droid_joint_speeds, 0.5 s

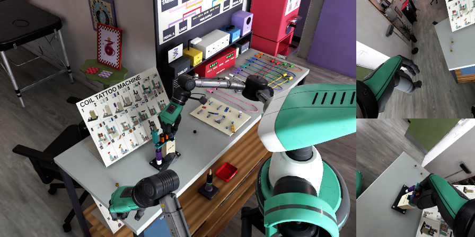R joints 65 69 -47 109 100 -73 -26, 469 -231 1048, 1 -1 -100, 49 87 0, 0, tips 15 36 124, 16 56 126, 7 44 66, -10 42 59, -21 41 54. L joints 84 63 -41 113 78 -98 32, 470 254 1197, 0 0 -100, -98 18 0, 21, tips 15 -29 124, 24 -65 125, 6 -65 126, -10 -40 66, -21 -40 59. Torso joints 276. Base. Camera 244 708 1950, 16 -75 -65, -98 -21 0

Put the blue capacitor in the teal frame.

[0.00, 0.00, 0.00, 0.01, 0.00, 0.01, 0.01, 1.00, 0.003, 0.002, -0.001, 0.000, 0.000, 0.000, 0.000, 0.000, 0.002, 0.000, 0.000, 0.000, 0.000, 0.000, 0.000, 0.00, 0.00, 0.00, 0.00, 0.00, 0.00, 0.00, 0.78, 0.000, 0.000, 0.000, 0.000, 0.000, 0.000, 0.000, 0.000, 0.000, 0.000, 0.000, 0.000, 0.000, 0.000, 0.000, 0.000, 0.000, 0.000, 0.000]
